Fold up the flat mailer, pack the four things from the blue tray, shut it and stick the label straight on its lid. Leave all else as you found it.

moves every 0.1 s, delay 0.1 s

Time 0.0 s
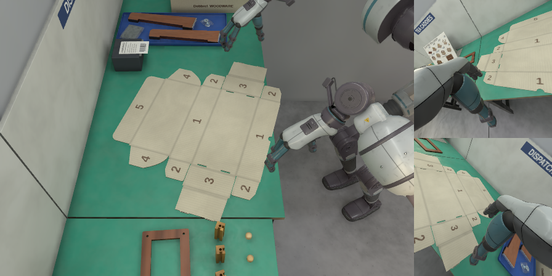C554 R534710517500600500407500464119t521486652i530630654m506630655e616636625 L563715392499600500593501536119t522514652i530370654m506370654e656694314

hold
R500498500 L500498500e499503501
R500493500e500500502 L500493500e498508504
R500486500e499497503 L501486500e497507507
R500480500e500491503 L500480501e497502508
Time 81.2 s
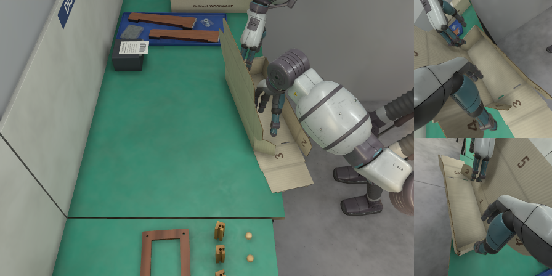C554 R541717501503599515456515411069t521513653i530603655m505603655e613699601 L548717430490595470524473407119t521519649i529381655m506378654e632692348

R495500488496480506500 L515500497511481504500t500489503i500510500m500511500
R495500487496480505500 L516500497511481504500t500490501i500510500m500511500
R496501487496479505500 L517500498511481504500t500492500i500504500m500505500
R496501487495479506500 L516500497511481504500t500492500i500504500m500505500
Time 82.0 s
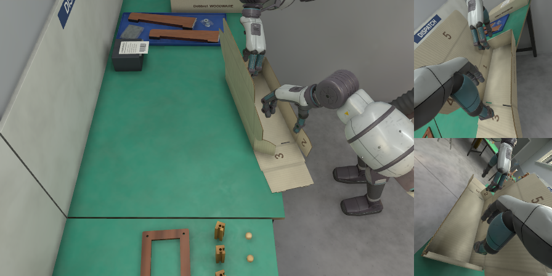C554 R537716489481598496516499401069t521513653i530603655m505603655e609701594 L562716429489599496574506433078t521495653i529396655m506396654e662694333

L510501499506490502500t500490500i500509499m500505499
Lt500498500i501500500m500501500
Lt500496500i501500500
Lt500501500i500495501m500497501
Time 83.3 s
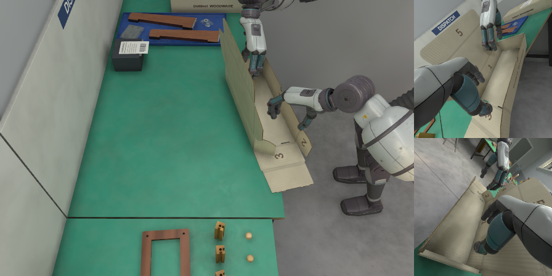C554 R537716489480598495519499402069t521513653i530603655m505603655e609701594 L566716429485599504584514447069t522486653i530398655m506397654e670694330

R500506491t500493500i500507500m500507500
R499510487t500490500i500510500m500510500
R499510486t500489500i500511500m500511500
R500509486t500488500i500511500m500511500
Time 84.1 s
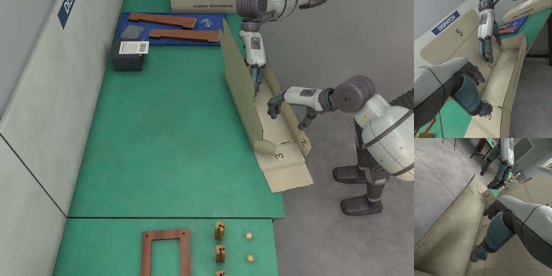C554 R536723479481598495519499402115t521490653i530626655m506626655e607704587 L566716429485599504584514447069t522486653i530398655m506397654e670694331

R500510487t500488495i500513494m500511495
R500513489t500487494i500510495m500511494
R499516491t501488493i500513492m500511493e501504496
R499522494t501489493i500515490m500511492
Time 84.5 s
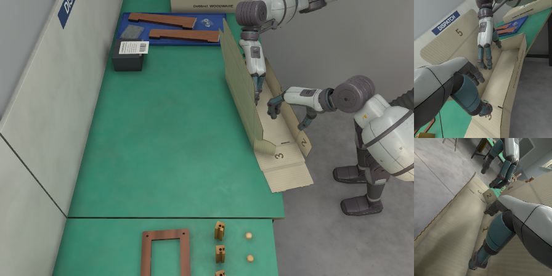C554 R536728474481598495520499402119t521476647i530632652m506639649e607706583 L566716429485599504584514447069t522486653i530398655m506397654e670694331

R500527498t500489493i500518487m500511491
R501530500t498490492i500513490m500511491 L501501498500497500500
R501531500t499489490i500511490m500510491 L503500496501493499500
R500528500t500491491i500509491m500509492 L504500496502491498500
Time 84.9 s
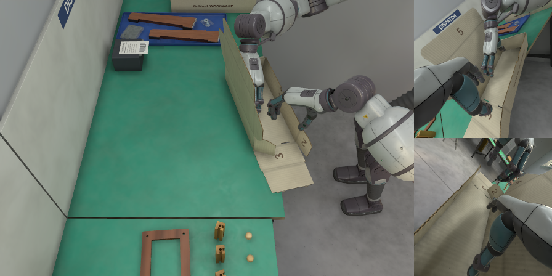C554 R536740473481598495520499402119t521462638i530651639m506653638e609710582 L566716428486599503585514450069t522486653i530398655m506397654e671694330

R501523500i500507493 L505500496502491499500
R500519500i500504496 L505500496502491499500
R500515500 L504500495502491499500
R500510500t500500499 L504500495502491498500
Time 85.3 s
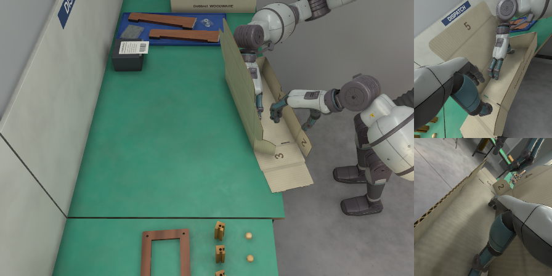C554 R536750472481598495520499402119t521455630i530660631m506660632e612713581 L568716426487599505592514463069t522486653i530398655m506397654e673695330

R500508501 L505500495502491498500
R501508505500502500500 L504501496502491499500
R503507511500506500500 L503501495502491499500
R505507517500509500500m500499500 L503500496502491498500
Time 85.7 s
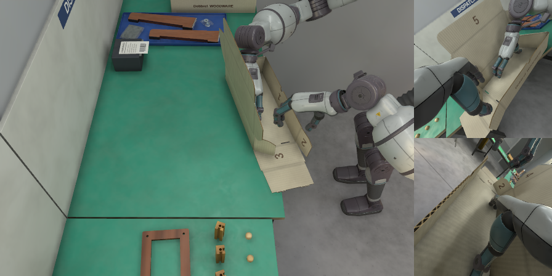C554 R537750473480598496518499402119t518456630i529661629m506661631e613714582 L571716424488599507596513477069t522486653i530398655m506397654e676696330

R505506519500510500500t504500500i501498501 L504500496502491498500
R506506518500510499500t505500500i501498502 L504500496501491499500
R505506518500510499500t506500500i501497502 L504500495501491499500
R505506518500510500500t507500500 L504500495502491498500
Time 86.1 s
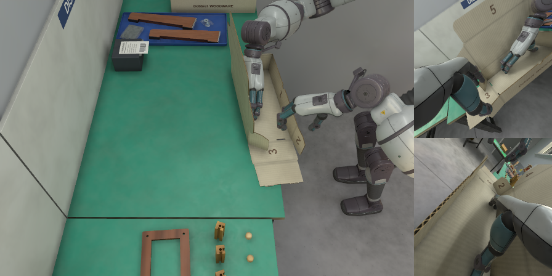C554 R539750481480598499505499400119t518456630i530661629m506661631e618715589 L573716422489599509599512490069t522486653i530398655m506397654e678697331

R505506518500511500500t507499500 L503500496502491498500
R504508513t507499500i500496503 L503500496502491499500
R501510506i500496503 L504500496502491499500
R499512500500499500500 L504501495502491498500
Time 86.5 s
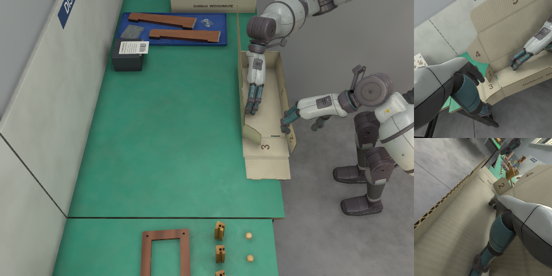C554 R540750486479598501494499400119t521455630i530661629m506660631e623716594 L575715420489599511599510505069t522486653i530398655m506397654e679699332

R499514499500498500500 L503501495501491498500
R499515499i501496503 L501500497501494499500
R499515499500500499500i502496504 L499500499500497499500
Rt503501501 L498501499
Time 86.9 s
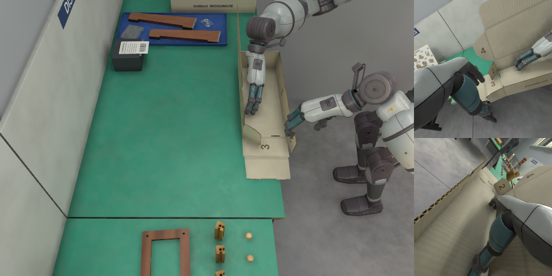C554 R540750486479598500497499400119t523454629i529660629m506660631e623716594 L577715419490599513598508516069t522486653i530398655m506397654e680701333

R499515500t502501501
Rt502502501i503496504
Rt501502501
hold
Rt501502501 L496501499
Ri504496503
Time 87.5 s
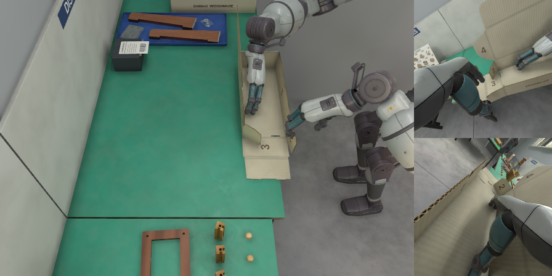C554 R540750486480598500496499400119t523454629i529660631m506660631e623716594 L577715419490599512598508516069t522486653i530398655m506397654e680702333

Rt501503502
hold
Rt500503502
L497505499
L497521497500498500500
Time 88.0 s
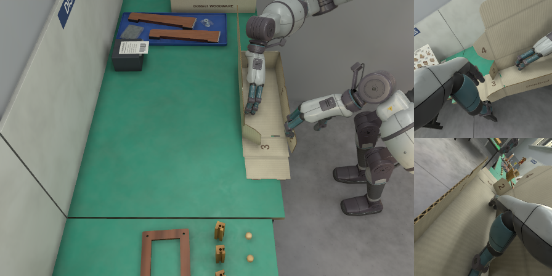C554 R540750486480598500496499400119t522455629i529660630m506660631e623716594 L576715419490599512598508516069t522486653i530398655m506397654e679702333

L498539495500495499500
Rt500504502i504495503 L497545495500494499500
L491541496500495499500
L476526498500497499500
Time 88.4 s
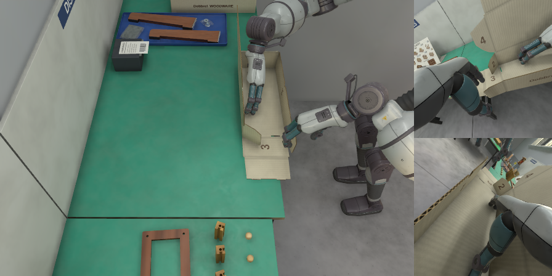C554 R540750486480598500496499400119t522455629i529660630m506660631e623716594 L576726417490599512598507521069t522486653i530398655m506397654e685707336

Rt500504503i504495504 L461512500e474514515
Rt501504503 L453504502e466512516
L454502504
L465501513500504501500
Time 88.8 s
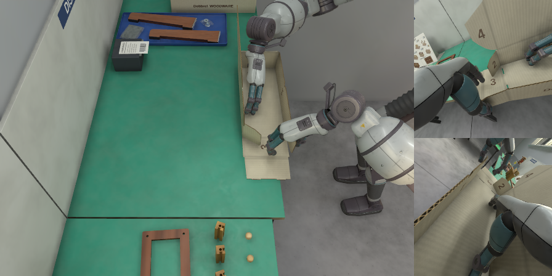C554 R540750486480598500495499400119t521455629i530660630m506660631e623716594 L562735417491599511597506524069t521487653i530398655m506397654e676713342

Rt500505503i503495505 L478500522500508502500
L487501528500509502500
L492501529500508502500
L495501528501505501500
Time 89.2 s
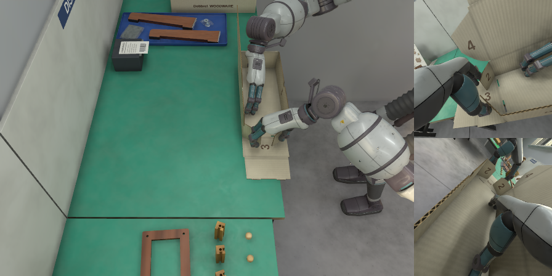C554 R540750486480598500495499400119t522455629i530660630m506660631e623716594 L551735425491599512599507515069t520486653i530398655m506397654e666717349

Rt500505504 L498502527501503500500t503502500
L498502527i500499500
Rt500506504i503495504 L498501527500501500500i500499500e487509516
L499501527500501500500t503502500e488508515
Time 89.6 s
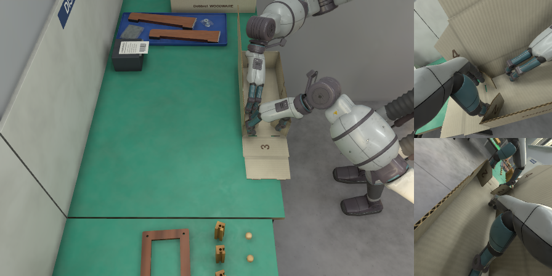C554 R540750486480598500495499400119t521455629i530660631m506660631e623716594 L550735436490599513599508509069t520486653i529398655m506397654e660722355

L500501524500501500500
L505502513
L508502499i501499500
L503502485500502500500
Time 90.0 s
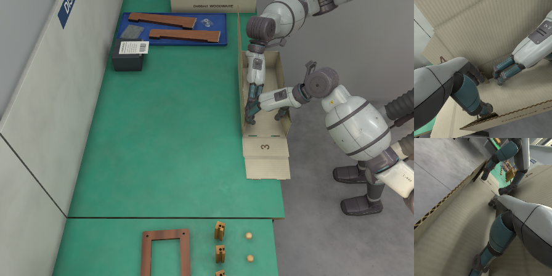C554 R540750486480598500495499400119t521455629i530660631m506660631e623716594 L551735446490599513599509508070t523487653i529397655m506397654e656725361

Ri503494503 L496502476500503501500t499503500
L493502468501503501500t498503500
L493502464501503500500t498502500
Rt500507505 L493502460500503500500t498501500
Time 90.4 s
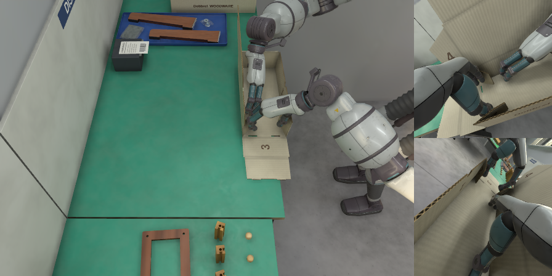C554 R540750486480598500495499400119t521455629i530660630m506660631e623716594 L552735437490599513599510505070t523487653i530397655m506397654e662720353

Ri502494505 L495501459500503500500t499499500e518474470
L502500464499501501500e521475472
L509499470499500502500i499500500
L513500474498500502500
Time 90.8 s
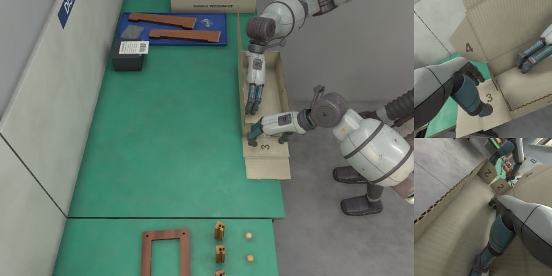C554 R540750486480598500495499400119t521455629i530660630m506660631e623716594 L551734420489599513599511501071t522488653i530397655m506397654e670710341

Ri502493505 L512499476498500502500
Rt501508505 L506500485
hold
hold
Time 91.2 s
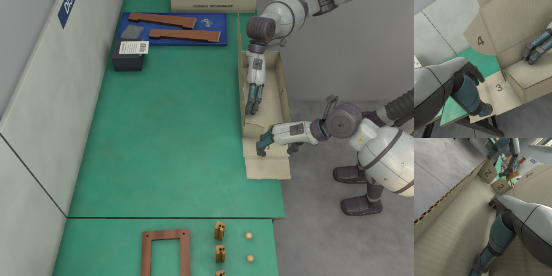C554 R540750486480598500495499400119t521455629i530660630m506660631e623716594 L557733411486598511599514500071t522488653i529397654m506397654e680702334

hold
Rt501508505
hold
Ri503493506
Ri503492506 L498503499
hold
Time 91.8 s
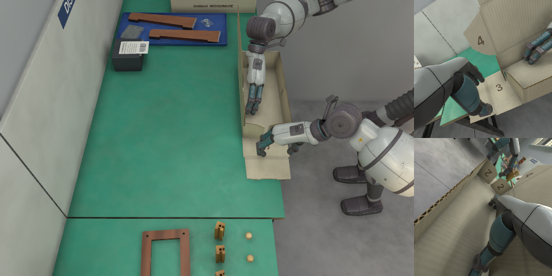C554 R540750486480598500495499400119t521455630i530660630m506660631e623716594 L557733411487598511599513500071t522488653i529397654m506397654e680702334

Rt501508505
hold
hold
R499518499 L516509499499501506500t500503500i500496500m500496500e520478483
R499521499 L535517499498503513500t500507500i500493500m500493500e538454469
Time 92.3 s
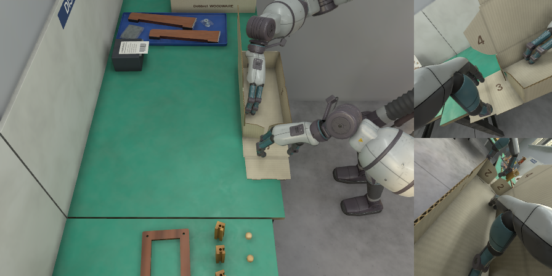C554 R540750486480598500495499400119t521455630i530660630m506660631e623716594 L557733411487599511599513500071t522488653i529397654m506397654e680702334

R500522500 L542518500498504515500t500510500i500490500m500490500e539448470
Rt501508506i502491506 L539517500498504514500t500509500i500492500m500491500e531455478
L535518500498504513500e526462484
L533518500499505512500e521469490
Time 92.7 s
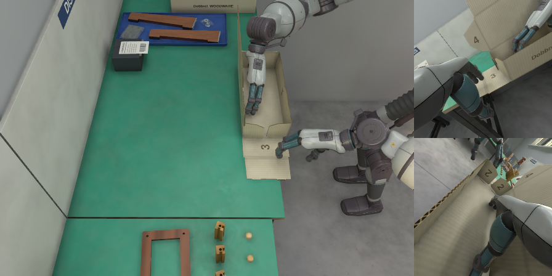C554 R541750486479598500495499400119t520455629i529660630m506660631e623716594 L575740411464593508593536494091t521497653i529386655m506386654e695683322

Ri504491506 L533517500499504512500e517474492
Rt502509506 L529523501499503511500
L521532501499501510500
Rt503509507i504491506 L511542499499498508500
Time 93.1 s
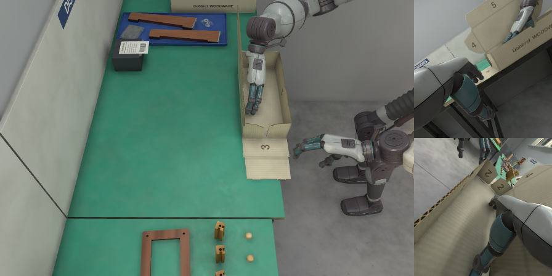C554 R541750486480598500496499400119t520455629i529660630m506660631e623716594 L588748412449585509584552488094t521499653i529385655m506385654e705674320

L502548499500495506500
L490546500501495504500e524556532
Ri505491506 L477540501501496503500e506547528
L471525501500498502500e494534521
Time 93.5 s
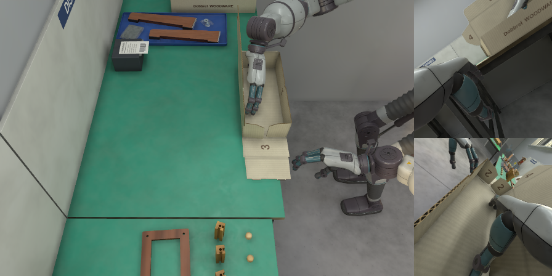C554 R541750486479598500496499400119t521455629i529660630m506660631e623717594 L588767412440580505580560493094t521499653i529385655m506385654e720697332

Rt503510507 L472506501500499501500e488518510
Rt503510507 L479487500500498500500e485502498
Ri504490507 L489472500e486488489
L493465502501497500500e489484487
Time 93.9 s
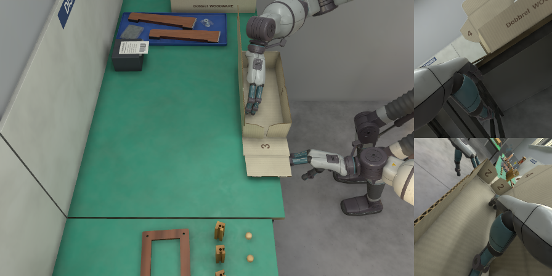C554 R540750486480598500495499400119t521455629i530660630m506660631e623716594 L578766412439579503579561496094t521499653i529385655m506385654e716707337

L492465504503497501500
L490466507504497501500
L488468510504498501500
Rt503510507 L486469512503498499500i501497500e481499497
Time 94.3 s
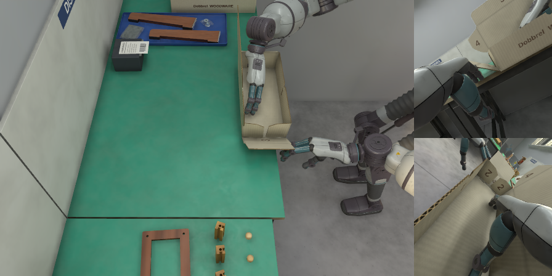C554 R540750486480598500495499400119t521455629i529660630m506660631e623716594 L576750414437578504578563502093t521499653i529387655m506385654e712702333

Rt503511508i505490508 L485470515502499497500e474497496
L484470518501501495500e468494494
Ri505489508 L484470518502504493500
L484470516503505491500i500499499
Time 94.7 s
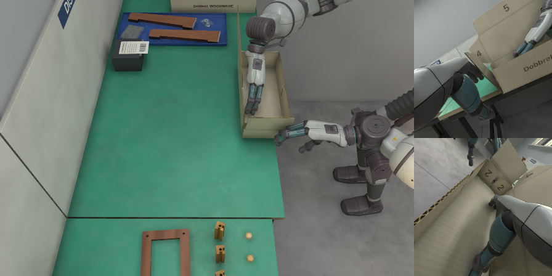C554 R540750486480598500495499400119t521455629i529660631m506660631e623716594 L570737421441580507581559503094t521499653i530385655m506385654e702701332

Ri506489507 L483470514503505490500
L484471513503503489500
L484473512504500489500e463492501
L487478515503499489500
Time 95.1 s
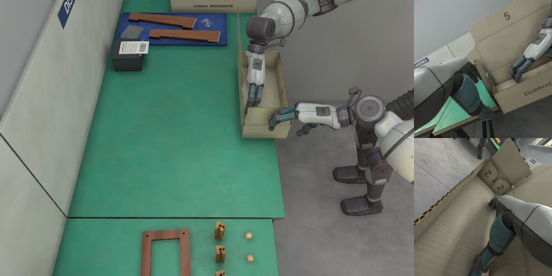C554 R540750486480598500495499400119t521455629i530660631m506660631e623716594 L565723427454588514589546502094t521499653i530385654m506385654e687695329

L490486522501501490500
L492496525498506491500
L492503523495512490500
Rt503512508 L493508520493516488500
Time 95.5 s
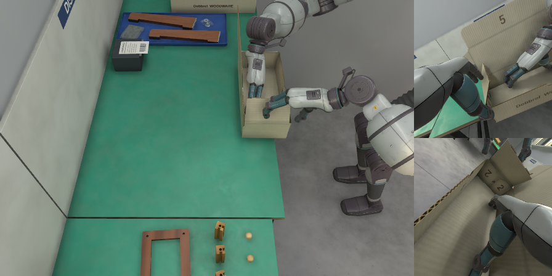C554 R540750486480598500495499400119t521455629i530660631m506660631e623716594 L563718436468593515594533497095t521499653i529384654m506385654e672698333

L494512518491516487500i501500501
Ri506489506 L494514515490514486500
Rt503512508 L494516511489513485500i501501501
Ri506488507 L494520507490510485500i501502500
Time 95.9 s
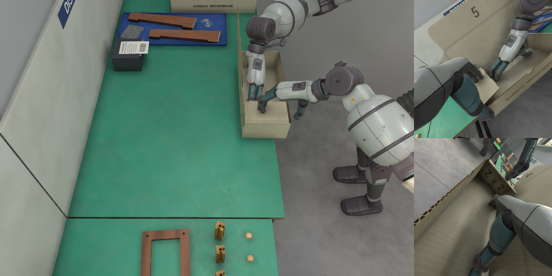C554 R540750486479598500495499400119t521455630i530661630m506660631e623716594 L562723443489599506595512473095t521499653i530383655m506384654e657697337

L495525503492507484500
L495527500492502483500i500501500
Ri506487508 L495526498490497483500
L496521497490493487500m500501501
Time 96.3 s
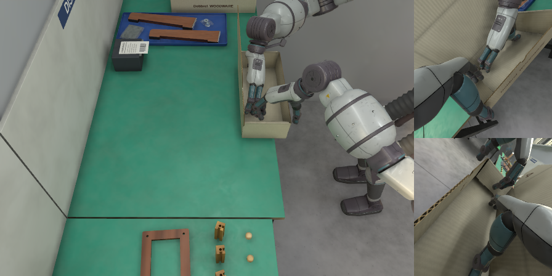C554 R540750486479598500495499400119t521456630i530661629m506660631e623716594 L562731444510599495593489465095t521499653i530385655m506384654e644699344

L498514495490490494500e483503514
Rt503511508i506487509 L499509492491491499500e491500506
Ri505487509 L498505488495495500500
Ri505486509 L498504484m497502500
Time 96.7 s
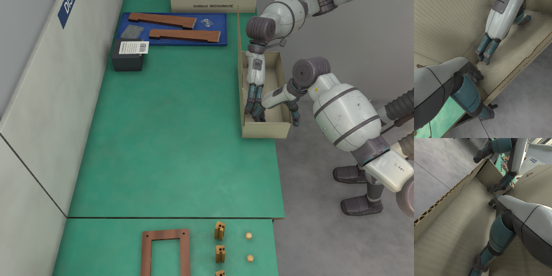C554 R540750486480598500495499400119t521456630i530661629m506660631e622716594 L562737442522596484594475479095t521499653i530385655m509383655e637700350

Rt504511508 L497504481499498499500m497503500
L496504481m496504500
Ri505485509 L497504482
Ri505485510 L497504485m495505500
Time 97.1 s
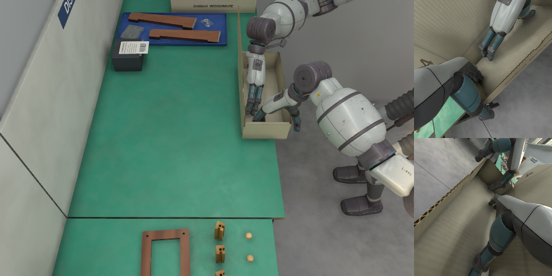C554 R540750485480598500495499400119t521456630i530661629m506660631e622716593 L563737436522596483594475479095t521499653i530385655m510383654e640698347

Ri505484510
Rt504509507i504484510 Lm493506501
Ri504483510 Lm493506501
Rt505507506i504482511 Lm492506501
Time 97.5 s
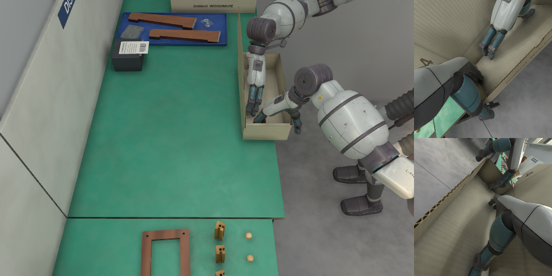C554 R540750485479598501495500400119t521458631i531662629m506660631e622716593 L563737434522596483594475478095t521499653i530385655m511383654e641697345

hold
Ri503482511m500500501 Lm492507500
Rt505506505i503481511 L496500493499496497500t500498500i500502500m494504500
L496491494501495491500t500494500i500505500m496507500
Rt505505505i503481511 L496482494502494487500t500491500i500509500m496511500
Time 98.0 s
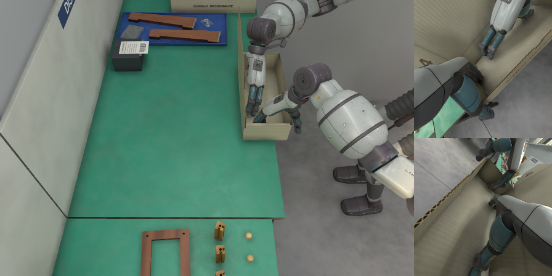C554 R540750485479598501495500400119t521457631i531661630m506661632e622716593 L563736434525595484593472477094t522498653i530386655m509381654e641697345

L497476495502496487500t500489500i500510500m496511500
Rt505505505i502480511 L494474496502499490500t500489500i500511500m496510499
Rt504505505 L488481497500500494500t500490500i500511500
L482490498498501497500t500492500i500504500m496510499
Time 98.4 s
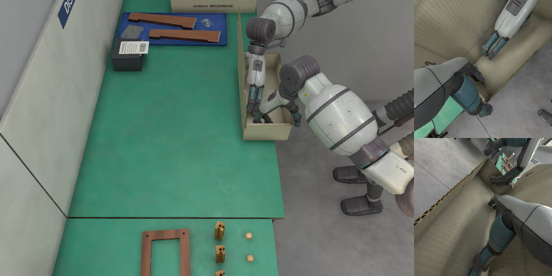C554 R540750484480598500496499400119t522456631i531660630m506660632e622716593 L563728434543590489586455475077t522486653i530399655m510379655e635695348

Rt504505505 L478495498498501498500t500499500i500504500m496511500
Rt504505505 L477497498498501499500t500499500m496511500
Rt504506505m501500500 L479499498498501501500t500499500m496510499
Rm501500499 L483501497499500504500m496510499
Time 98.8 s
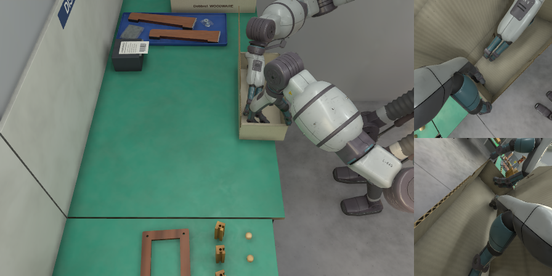C554 R540750484480598500494499400119t521455630i526659631m505661632e622717593 L557727434548586486582450472066t522482653i530404655m510386656e628695353

Ri508482510 L489504497500499507500t500498500m496510499
Ri509483510 L493507496501498509500t500502500m496511499
Rt506505504i510483509 L494510496501497509500t500501500m496512499e514500488
Ri510484510 L495511495501497508500t500497500i500503500m496500498
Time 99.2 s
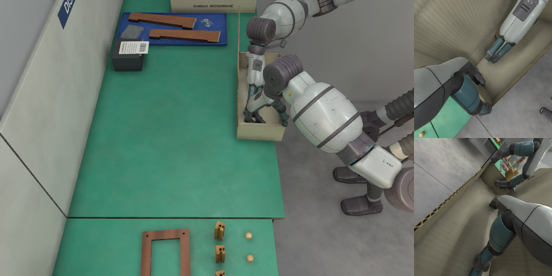C554 R540750485479598500494499400119t520456631i525658631m506661631e622717593 L554728434543589487584455470066t521485653i530404655m509394656e628695353

Ri511484509 L496510495500497507500t501491500i500505499m497500498
Rt506504503i512485509
Rt507503503i512485509
Ri513486509
Rt507502502 L495507495t501491500i500499500m498501498
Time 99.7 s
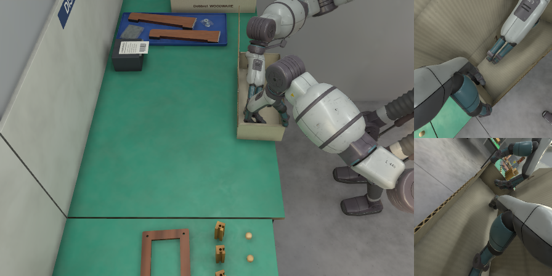C554 R540750485479598500494499400119t520457631i527658631m506661631e622716593 L554729434541590488585457471065t520487653i530409654m509394656e629695352

Ri513486508 L496500497t501494501i500496501m497501499
Ri513487508 L496491500t501498501i500491501m496502499
Rt507502502 L496481503501498508500t501501500i500490500m496504499
Rt507502502i512488507 L497475502502497511500t501503500m498505499
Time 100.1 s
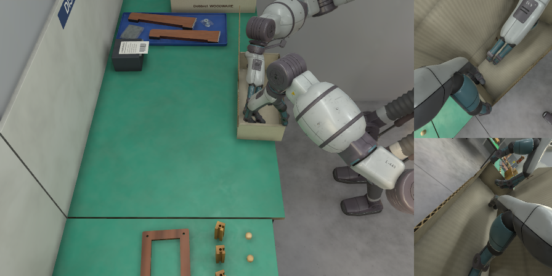C554 R539750485480598500494498400119t522456631i529657632m506661631e622717593 L554726435540591488586459471066t521484653i530403655m508393655e629694352

L501475497503495515500i500496500m498506499
Rt506501501i511489506 L502479492505496517500t500501500m498505499
Ri510489506 L502482490505500517500m497505499
R502522503t505501501i509490506 L502485492504504516500m499500500
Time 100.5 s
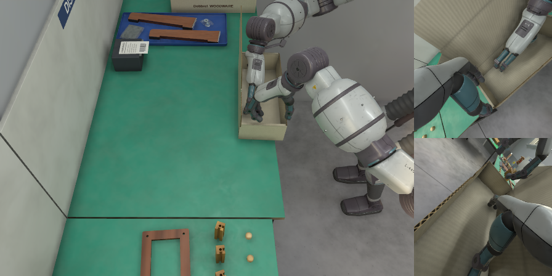C554 R540750485480598499494498400119t523456630i532657632m506661631e622716593 L554716433520598494594479473069t521487653i530397655m506398654e635692346

R502516503i509491506 L501487493502510514500m500499500
R496512501t504502501i508492505 L501488493501514512500
R481512493502496500500i507493505 L501488493501516511500m501499500
R468512485502496501500t500502501i505493504 L502489492501516510500
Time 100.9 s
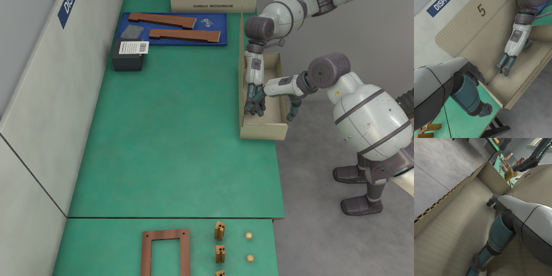C554 R538749485480598499495498400119t527455630i538656633m506661631e622716593 L555710431499600495591499458069t521487653i530397655m505398654e646688336

R461513481502497501500i502495504 L501490491501516510500
R460513480502498501500t497502501i499495503 L501491491501516511500
R461514481503498501500t497502501i497496503 L501490491501516511500
R462514481503498501500t497502501i495497502 L501492493501514509500
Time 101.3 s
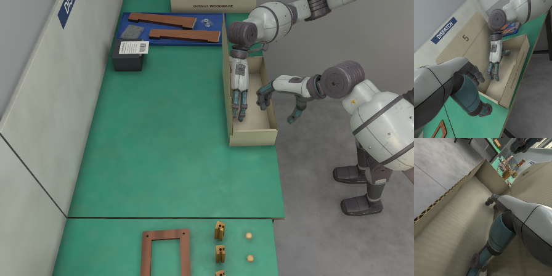C554 R523749476480598497500497400119t525455630i541656633m506661631e612714581 L556704427481598497576513437069t521487653i530397655m506398654e657681329

R461514482502498501500t497502501i494497502 L499496496
R461513481502498501500i494498502
R461513481i495498502
R461513481502499501500i495498501
